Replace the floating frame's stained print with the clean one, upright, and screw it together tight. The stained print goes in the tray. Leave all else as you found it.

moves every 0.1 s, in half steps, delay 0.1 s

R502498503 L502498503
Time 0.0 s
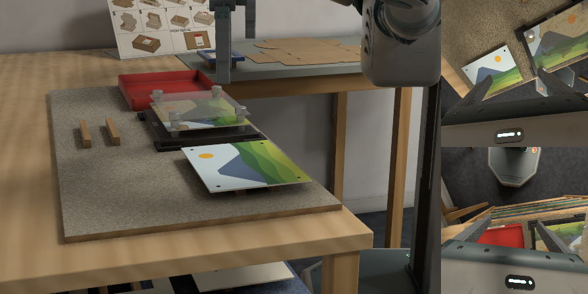C518 R517565686500600500496500400128e512510770 L500568575500600500504500600128e576518542

B501504505
B505515517
B509530533
L500504490 B513544547
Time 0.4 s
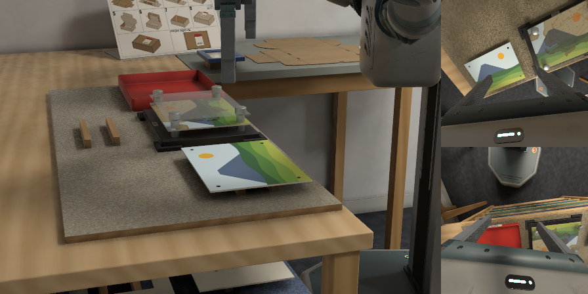C518 R516565680500600499500499400128e509510765 L503567568500600499500501600128e579518539

B515552556
B515555560
B514553558
R506496508 B512546551
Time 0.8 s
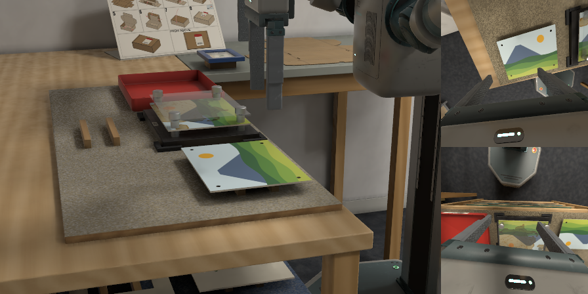C518 R515565637500600500516500401128e495510725 L520569525500600501484499599128e598518513

B510535539
B506520523
hold
hold
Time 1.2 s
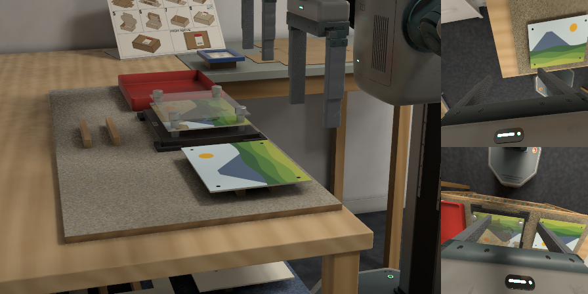C518 R518565614500600501526501403128e488510695 L534568503500600501474499597128e616518495

hold
hold
hold
hold
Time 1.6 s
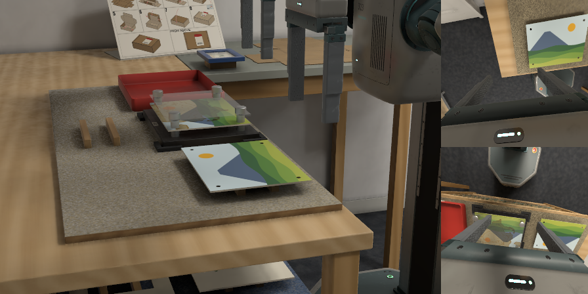C518 R518565616500600500526500403128e488510694 L533568505500600500474500597128e616518495

hold
hold
hold
hold
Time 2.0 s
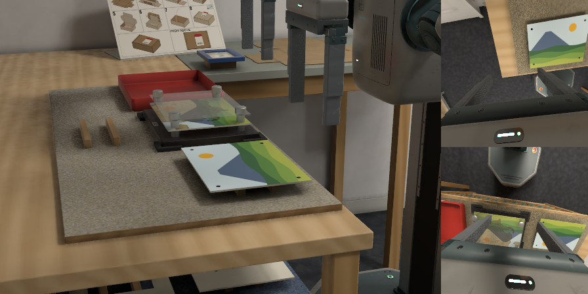C518 R518565616500600500526500403128e488510694 L533568505500600500474500597128e616518495

hold
hold
hold
R491502509500526500496 L498500521500520500496
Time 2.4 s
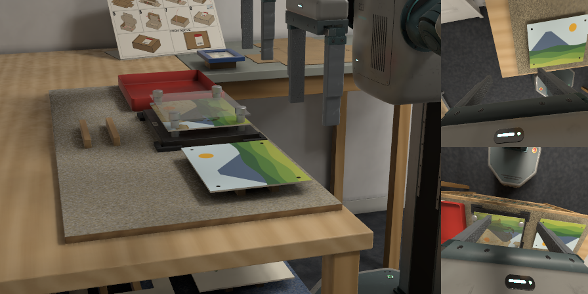C518 R518565615500600500526500403128e488510694 L533568504500600500474500597128e616518495

R478508513500554500488 L492504540500544500488
R463514521500590500500 L483510566500574500500
R451518525500614500492 L477514585500594500493e466486504
R445520529500628500500 L475516596500608500500e460482506
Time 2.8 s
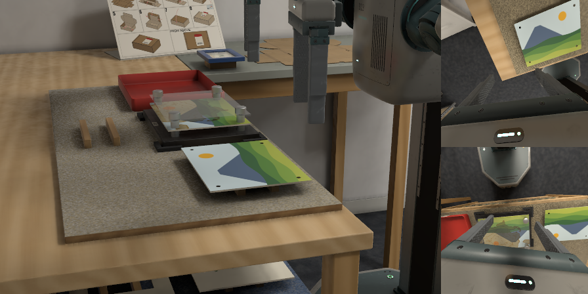C518 R514567617500600500493500400108e488509697 L532569511500600500500500600109e614518495

R445520529498634501493 L474518602500614500492e454480508
R445520529498636501500 L475518603501618502500e451478510
R445520529498636501492 L473518604501618502493e445478512
R442520529500636500500 L475518603501618502500e442478514
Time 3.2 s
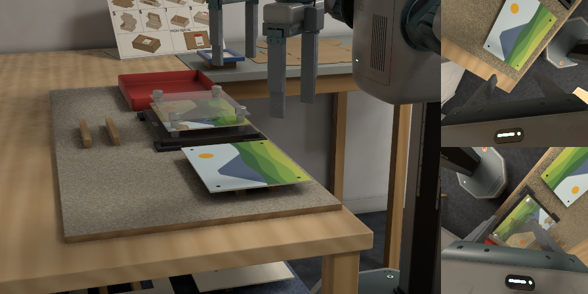C518 R505570622500600500427500432093e488506704 L528572527500600500560500580094e607514497

R443522530500636500493e507478534 L475518603500618500492
R442522529500638500500 L475518603502618499500
R442520529501638502492 L473518604503618500492
R442520529501638502500 L473518604503616500500
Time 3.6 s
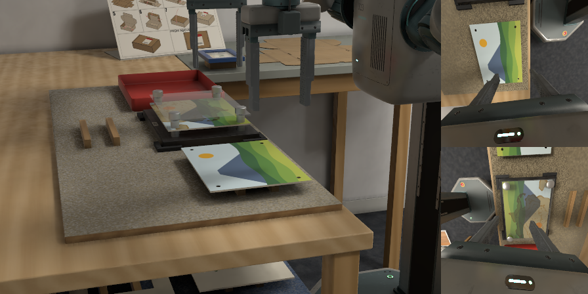C518 R495574627501600500400501502078e489503711 L524576543500600499597500525078e598510500

R445520529501636502493 L473520604501616502493e420488525
R445522529500636503500 L475518603501616502500e417486532
R443522530500636503492e509480520 L475518603501618502492e415488536
R443520530498636501500e510480515 L475518603502618499500e411496536
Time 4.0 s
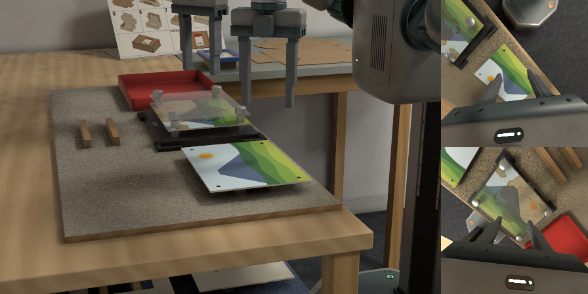C518 R486578631500600500430500572063e490500715 L519579560500600499592500460063e585508504

R442520529500636500493 L475520603502618499492e407500539
R442520529500638500500 L472520603503618500500e407506541
R442522529501638502492 L472518603501618502493e407508546
R445522529501638502500 L472518603501618502500e407510549
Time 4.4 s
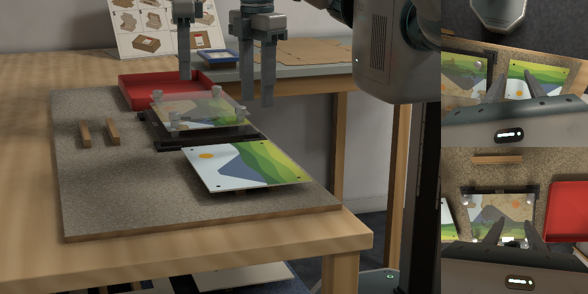C518 R476582636501600500500500600048e492496717 L515582577500600500547500412048e570507511

R445520529501636502493 L475518603501618502493e407510556
R445520529501636502500 L475518603503616500500
R444520528501632502496 L476518598502612499496
R451518525501616502500 L478516584500594500500
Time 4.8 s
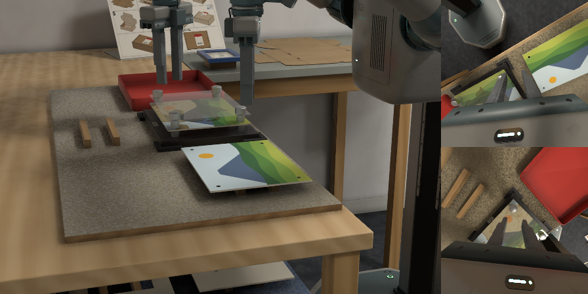C518 R467586641501600500570499571037e494493718 L511586593500600500482500402037e556508520

R462514519500592500500 L485512565501574502500e444516542
R478508513498558501500 L490506541501546502500
R490502507 L498502521
hold
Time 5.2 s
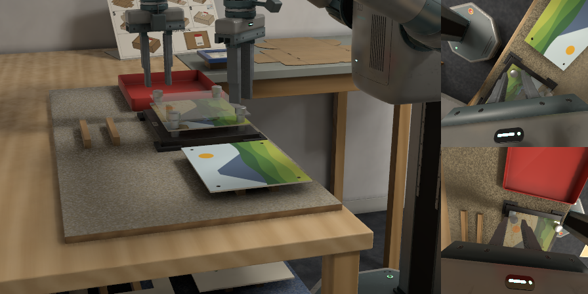C518 R461588644501600500596499529037e495492717 L509588603500600500445500416037e546511527

hold
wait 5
R504496502 L503496500
hold
R504496502 L504496502
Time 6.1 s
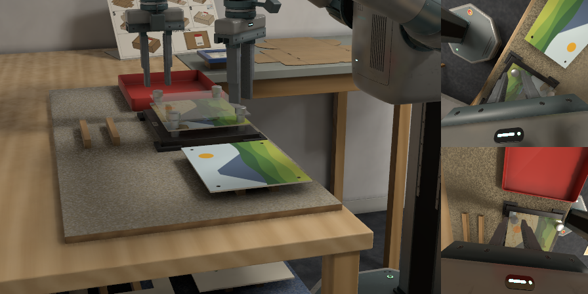C518 R461588644500600500596500527037e495492717 L509588604500600500444500417037e545511528

hold
hold
hold
R501510502500504500497 L501510502500504500497
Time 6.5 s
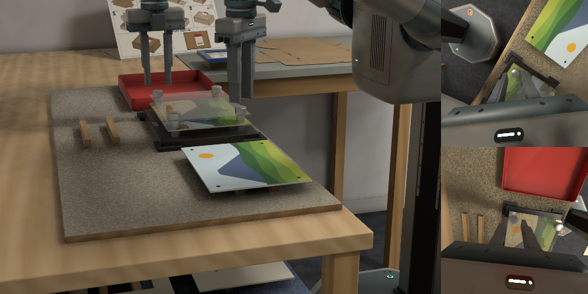C518 R461588644500600500596500527037e495492717 L509588604500600500444500417037e545511528

R501522502500508500495 L500524500500508500495
R501532502500510500500 L500534500500512500500
R501532502500508500500 L500532500500512500500
R501522502500506500500 L500522500
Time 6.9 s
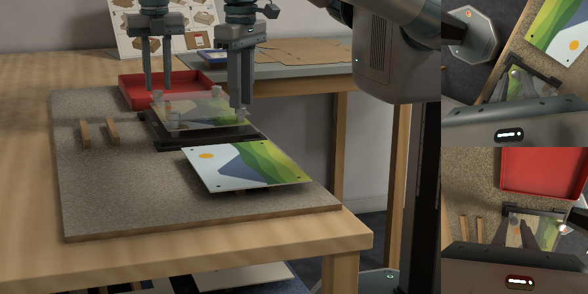C518 R461591644500600500597500524032e494493717 L509591604500600500440500420032e544513528

hold
hold
R503498500500500500468 L503500500500500500468
hold
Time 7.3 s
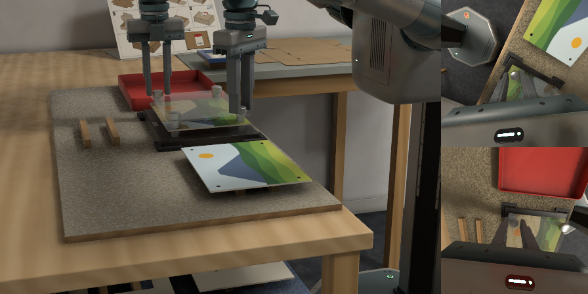C518 R461594644500600500598500522032e494494716 L509594604500600500438500421032e543515527

L501498502
hold
hold
hold
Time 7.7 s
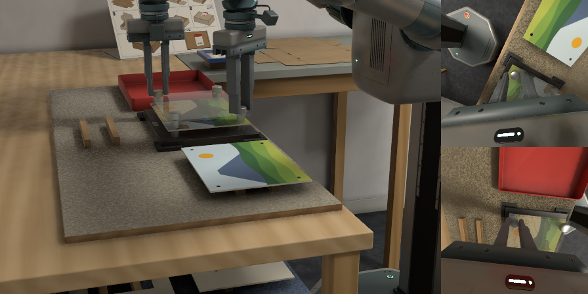C518 R461594644500600500598500522024e494494716 L509594604500600500438500421027e543515527

hold
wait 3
R503498500500454500500 L503498500500454500500e501490504
R503498500500408500500 L503498500500408500500
R503498500500370500500 L504498502500370500500e505468511
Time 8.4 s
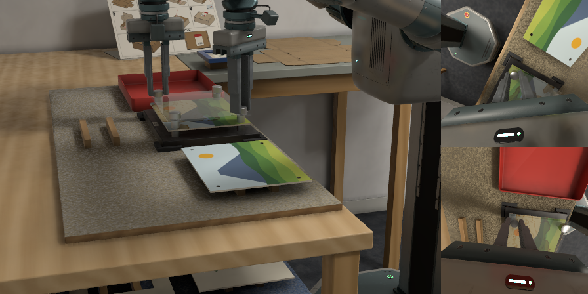C518 R461594644500600500597500526024e494494716 L508594604500600500442500419024e544515528

R503498500500356500500 L504498502500356500500
R503498500499352498500 L504498502500354500500
R503498500499350498500e479546515 L504498502500352500500e505468514
R503498500499350498500 L504498502500352500500
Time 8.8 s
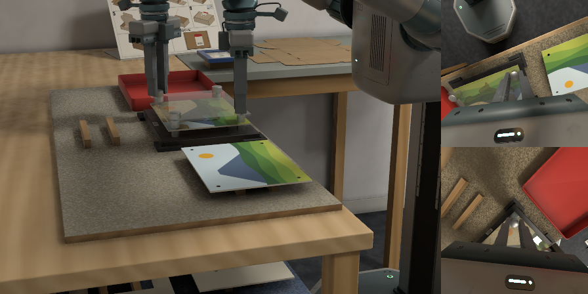C518 R460594644500600500553500585024e490501720 L508594604500600500514500401024e545510529

R503498500499350498500 L502498503500352500500e505462518
R504498502499352498500 L502498503500352500500
R504498502499352498500 L502498503500352500500e503462522
R504498502499352498500 L502498503500352500500
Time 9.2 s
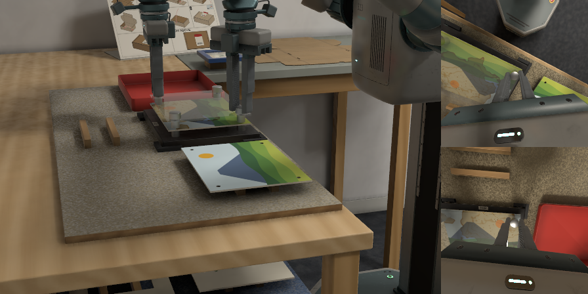C518 R460594644500600500471500596024e487507722 L509594603500600500582500443024e546503531

R504498502499352498500e487536506 L502498503500352500500e503460525
R504498502499352498500 L502498503500352500500
R502498503499352498500 L501498504500352500500e505456531
R502498503499352498500 L501498504500352500500
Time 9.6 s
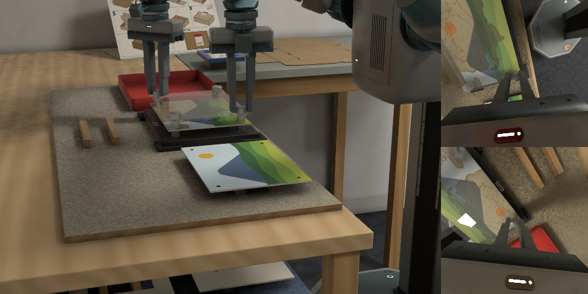C518 R461594643500600500410500543024e485512724 L509594603500600500597500523024e548497534

R502498503499352498500e491532504 L501498504500352500500e507454537
R502498503499352498500 L501498504500352500500
R502498503500352500500 L500498503500352500500e507450541
R502498503500352500500 L500498503500352500500
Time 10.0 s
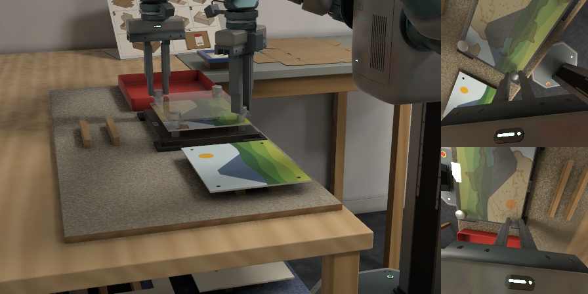C518 R461594643500600500407500462024e484517725 L509593603500600500548500588024e550489539

R501498502500352500500 L500498503500352500500e507446551
R501498502500352500500 L500498503500350500500
R500498503500352500500e493524497 L500498503500350500500e509444562
R500498503500352500500 L500498503498352501500
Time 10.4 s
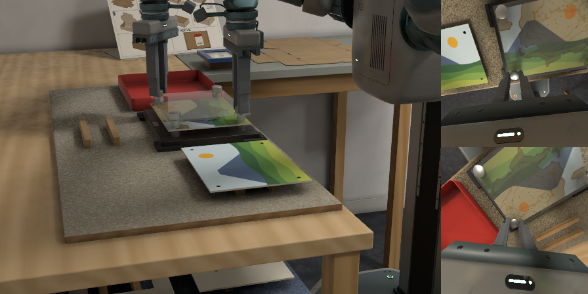C518 R461593644500600500466500406024e483522726 L509593604500600500467500594024e552480547

R500498503500352500500 L500498500498352501500e510444576
R501498502500352500500 L500498500498352501500
R501498502500358500500 L500498500498360501500
R501498502500398500500e498512497 L500498500498398501500e505466563
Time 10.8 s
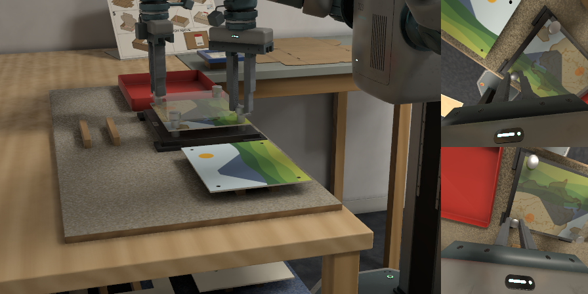C518 R461593644500600500547500412024e482525726 L509593604500600500408500539024e554471558

R501498502500442500500
L502498499500478500500
hold
hold
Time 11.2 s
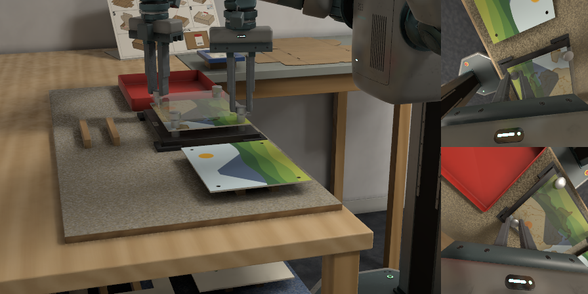C518 R461593644500600500581500441024e482527726 L509593604500600500400500496024e556466565

hold
R501498502500500500510 L502498499500500500510
R501498502500500500508 L502498499500500500508
hold
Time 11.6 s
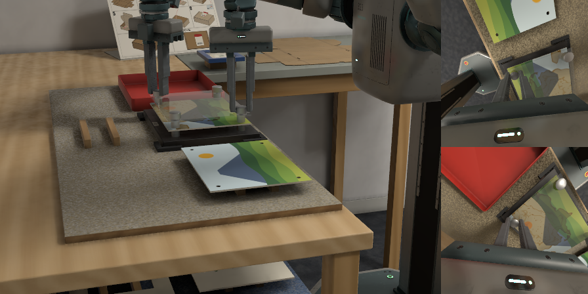C518 R461593644500600500581500442025e482527726 L509593604500600500400500495034e556466565

hold
R502498499500526500500 L504498502500526500500e490524468
R502498499500570500500 L504500502500570500500e478568406
R502498499500612500500 L504500502500612500500e467618352
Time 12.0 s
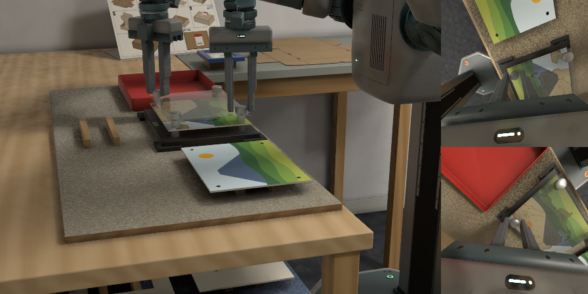C518 R461593644500600500580500440032e482526726 L509593604500600500400500497032e556467564

R503500498500636500500 L500500497500636500500e461648341
R503500498500644500500 L497498495501642502500
R503498500500648500500 L498496497501644502500
R502496503500648500500e504482495 L500496500501646502500
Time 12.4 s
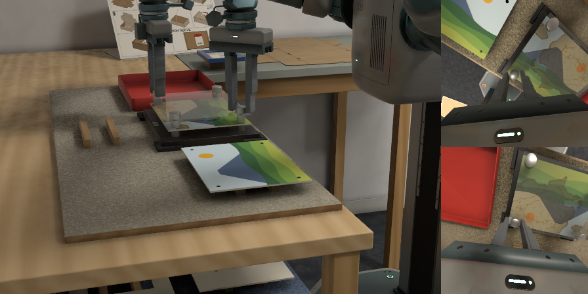C518 R460594644500600500524500403032e482524726 L509594604501600500421500561032e550486542

R502496503500648500500 L501498502498648501500
R503498500500648500500 L501500502498648501500e484552474
R503498500500648500500e506476491 L503500500500648500500
R503498500500648500500 L503500500500648500500
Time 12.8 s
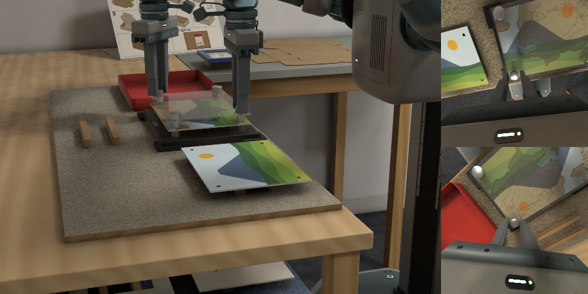C518 R461593644500600500444500417032e483521726 L509593604500600500491500600032e548496535

R501496502500648500500 L503498500500648500500e489544481
R503498500500648500500 L501498502500648500500
R501498502500648500500e507474490 L501498502500648500500e488538486
R501498502500648500500 L500498500500648500500
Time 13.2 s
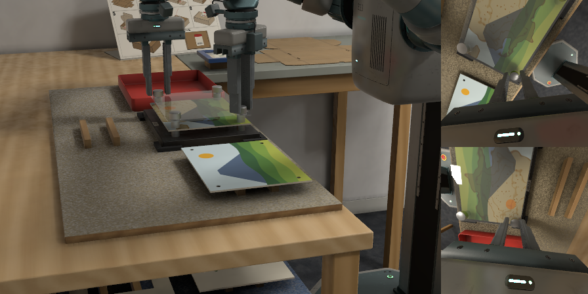C518 R461593644500600500401500485032e484516725 L509593604500600500568500573032e546503531

R503498500500648500500 L503500500500648500500
R503498500500648500500 L503500500500648500500e489538491
R503498500500648500500e511468485 L501500502500648500500
R501498502501648502500 L501498502500648500500
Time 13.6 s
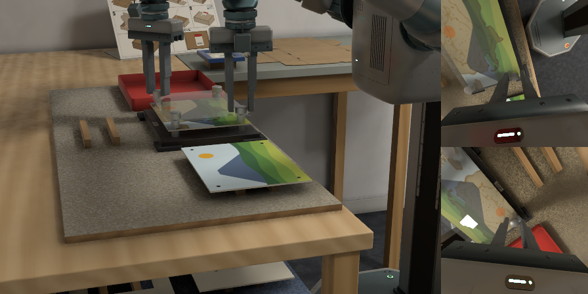C518 R461593644500600500423500564032e486512724 L509593604500600500600500499032e545509529

R500496500501648502500 L501498502500648500500
R501498502500648500500 L503498500500648500500e491534491
R503498500500650500500 L503498500501648502500
R503498500500648500500 L503498500501648502500e496530491
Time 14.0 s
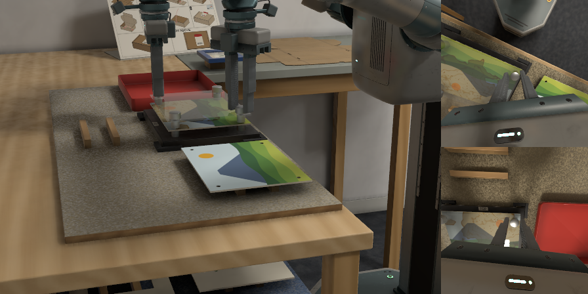C518 R461593644500600500495500600032e488506722 L509593604501600500566499425032e543515528

R503498500500648500500 L503498500500648500500
R501498502500624500500e515468477 L501500502500622500500
R501498502500580500500 L501498502500578500500
hold
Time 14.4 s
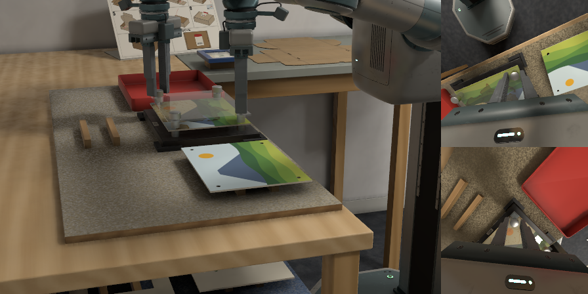C518 R461594644500600500570500572032e491500720 L509593604500600500491500400032e542519527

hold
R501498502500502500485 L501498502500504500485
hold
hold
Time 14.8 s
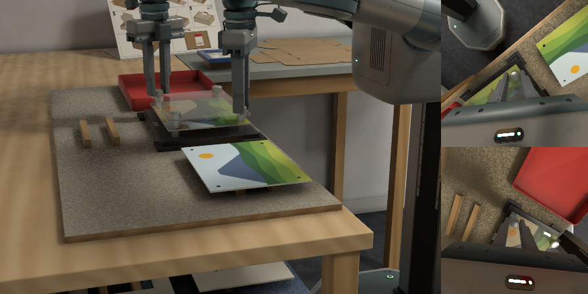C518 R461593644500600500580500559024e492498718 L509593604500600500475500403024e542521526

hold
R501498502500474500500 L501498502500474500500
R501498502500430500500 L501498502500430500504e502484503
R501498502500390500500 L501498502500388500500
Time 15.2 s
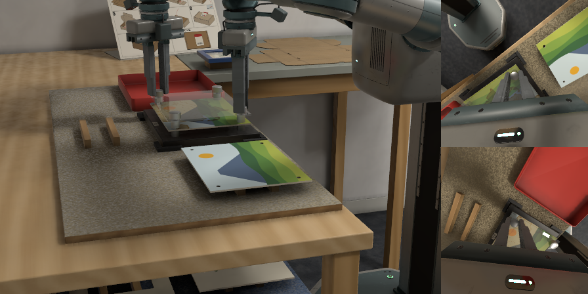C518 R461593644500600500576500565023e491498719 L509593604500600500482500402023e542521526

R501498502500366500500 L501498502500364500500e506470505
R501498502500356500500 L501498502500356500500
R501498502500352500500 L501498502498354501500
R501498502498352501500e484540512 L502498503498352501500e504470509
